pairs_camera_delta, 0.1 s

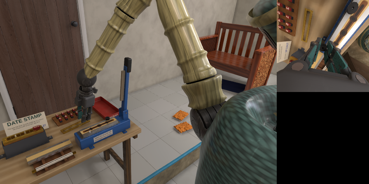R -275 124 972, -20 82 54, 71 50 -49, 20. Base. Camera 695, 0 -89 -46

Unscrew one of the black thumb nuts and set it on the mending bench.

position x=-16 y=-10 z=+22 rotation rx=-2.5 ry=+16.6 rz=+17.0 grip=-7
